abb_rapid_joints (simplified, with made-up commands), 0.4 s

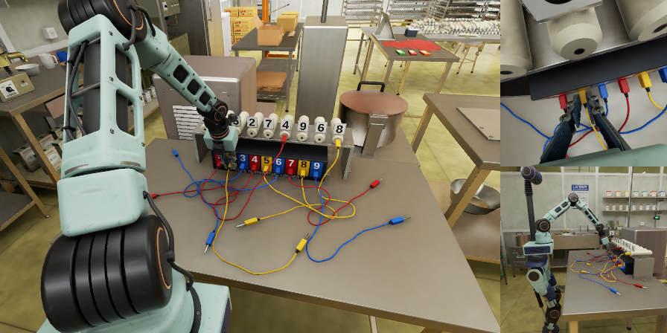R joints -24 48 -28 100 47 21 -30, 631 18 905, 34 -4 -94, -8 -100 1, 14. Torso joints 424. Base. Camera -110 -181 1465, 79 13 -60, 14 -99 -3
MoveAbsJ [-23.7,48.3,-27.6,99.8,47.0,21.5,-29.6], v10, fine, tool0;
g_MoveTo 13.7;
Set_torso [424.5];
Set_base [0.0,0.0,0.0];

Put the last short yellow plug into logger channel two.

MoveAbsJ [-22.2,49.2,-26.3,97.9,47.9,19.8,-30.7], v40, fine, tool0;
g_MoveTo 0.0;
Set_base [-0.1,0.0,0.0];
